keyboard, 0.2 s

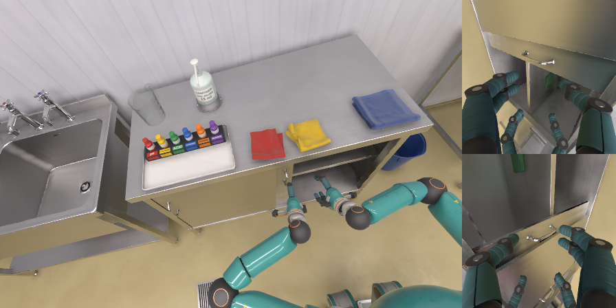R 204 922 357, -29 62 73, 11 78 -62, 64, tips 0 -42 145, 12 40 147, -12 40 147. L 89 913 330, 3 64 77, -11 -76 63, 64, tips 0 41 145, 12 -40 146, -12 -40 147. Base. Camera 1665, -15 85 51, 98 18 0

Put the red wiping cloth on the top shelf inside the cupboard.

R> a22 r31 s9 k1 j1 z6 thumb 0 -4 0 index 0 4 0 middle 0 5 0 L> a19 r28 s3 k1 l1 z5 thumb 0 4 0 index 0 -4 0 middle 0 -4 0
